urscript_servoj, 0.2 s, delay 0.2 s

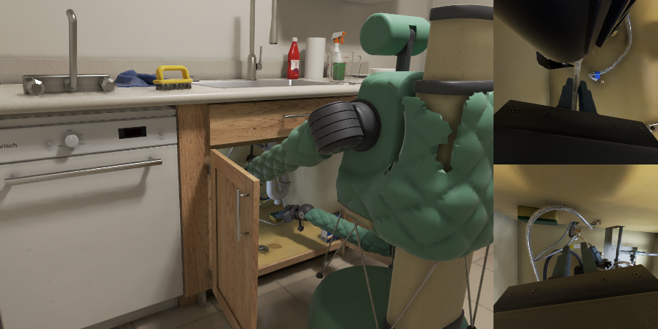R joints 1 1 -11 93 -5 -26 -11, 803 -124 93, 92 13 -38, -25 93 -27, 20. L joints 58 -1 -40 21 66 -67 77, 1014 -11 113, 3 -52 -85, -95 25 -18, 12. Torso joints 282. Base. Camera -659 986 906, 82 -50 -28, -52 -85 1
servoj([0.0228, 0.0186, -0.1907, 1.6175, -0.0836, -0.4480, -0.1845]) # right
rq_move(209) # right
servoj([1.0082, -0.0244, -0.7009, 0.3743, 1.1557, -1.1740, 1.3441]) # left
rq_move(226) # left
set_torso([0.282])
set_base([0.000, 0.000, 0.0000])

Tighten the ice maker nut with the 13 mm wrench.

servoj([0.8934, 0.0637, -0.7030, 0.6464, 1.1237, -1.1256, 1.4914]) # left
rq_move(255) # left
set_base([0.000, 0.000, -0.0010])
